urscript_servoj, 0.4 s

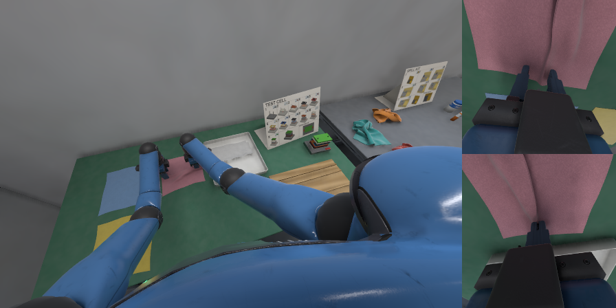R joints -25 42 45 0 -87 -65, 608 33 837, 0 0 -100, 100 0 0, 2. L joints -1 30 64 0 -94 -89, 613 211 829, 0 0 -100, -100 0 0, 37. Torso joints 697. Base. Head -17 54. Camera 100 -21 1613, 55 -17 -81, -30 -95 0
servoj([-0.4384, 0.7253, 0.7940, 0.0042, -1.5200, -1.1322]) # right
rq_move(249) # right
servoj([-0.0098, 0.5232, 1.1224, -0.0012, -1.6466, -1.5614]) # left
rq_move(156) # left
set_torso([0.697])
set_base([0.000, 0.000, 0.0000])
set_head([-0.3015, 0.9506])

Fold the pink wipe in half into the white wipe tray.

servoj([-0.4383, 0.7258, 0.7927, 0.0043, -1.5195, -1.1323]) # right
rq_move(255) # right
servoj([-0.0095, 0.5239, 1.0891, -0.0014, -1.6134, -1.5617]) # left
set_base([0.000, 0.000, 0.0002])
set_head([-0.3028, 0.9505])
